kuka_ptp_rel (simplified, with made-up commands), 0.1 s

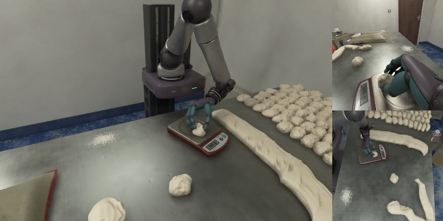R joints 9 49 39 129 89 -95 40, 422 -55 846, 62 -40 -68, -33 -91 24, 29, tips 16 22 124, 21 65 125, 4 67 125, -13 62 122, -28 62 109. Torso joints 608. Camera 952 -444 1286, -79 37 -50, 42 91 1

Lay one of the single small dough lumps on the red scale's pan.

GRIP(27.3)
SET_little({little_x 0.0, little_y 1.5, little_z 0.5})
